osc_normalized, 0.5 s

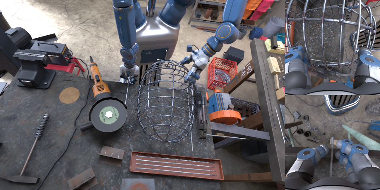R 345 -204 14, 0 0 -100, 32 95 0, 14, tips 0 -19 116, 15 17 117, -16 18 117. L 483 48 195, 7 -52 -85, -96 19 -20, 115, tips 0 70 116, 15 -69 117, -15 -68 117. Camera 876 -309 739, -47 18 -86, 23 97 8

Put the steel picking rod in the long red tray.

[0.004, 0.003, 0.000, 0.000, 0.000, 0.000, 0.99, 0.000, 0.042, 0.002, 0.000, -0.058, 0.016, 0.001, -0.053, 0.014, 0.000, 0.000, 0.000, 0.000, 0.000, 0.000, -1.00, 0.000, 0.000, 0.000, 0.000, 0.000, 0.000, 0.000, 0.000, 0.000]
